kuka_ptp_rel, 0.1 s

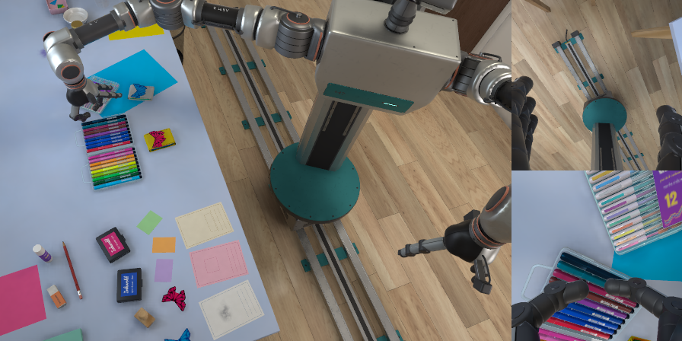R joints 100 98 -111 52 -86 85 -21, 282 -838 48, -8 4 -100, -90 42 8, 15, tips 0 -17 129, 23 103 129, 0 15 131, -23 101 130. L joints 123 12 -122 45 -51 98 -63, 661 129 368, 0 0 -100, 0 -100 0, 126, tips 0 76 145, 23 -74 147, 0 -74 147, -23 -74 147. Torso joints 570. Base. Camera 1004 -279 1115, -52 0 -86, -19 98 11

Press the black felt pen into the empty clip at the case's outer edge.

R: PTP_REL {A1 -0.75, A2 -0.02, A3 0.61, A4 -0.02, A5 -0.41, A6 -0.78, A7 -8.98}
R: GRIP(14.8)
L: PTP_REL {A1 -0.02, A2 -0.04, A3 -0.01, A4 -0.06, A5 0.00, A6 0.02, A7 -0.02}
